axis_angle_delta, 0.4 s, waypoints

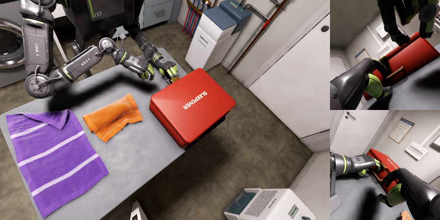R 377 25 85, 34 26 -91, 74 53 42, 26, tips 15 26 124, 24 67 126, 6 68 125, -10 41 66, -22 40 59. L 450 143 37, 83 0 -55, -55 0 -83, 41, tips 15 -19 124, 23 -76 125, 9 -75 124, -10 -41 60, -22 -41 54. Base. Camera 765 -306 737, -26 39 -88, 61 77 16

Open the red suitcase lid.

right position: 0.3 0.1 0.0; rotation: -0.99 0.15 0.03 0.1; gripper: 2.6; thumb: 0.0 0.0 0.0; index: 0.0 0.0 0.0; middle: 0.0 0.0 0.0; ring: 0.0 -0.1 0.0; little: 0.0 0.0 0.0
left position: -2.5 0.0 1.6; rotation: 0.92 -0.15 -0.36 0.2; gripper: 4.2; thumb: 0.1 0.1 0.0; index: 0.0 0.1 0.0; middle: -0.3 0.0 0.1; ring: 0.0 0.1 0.4; little: 0.0 0.1 0.4
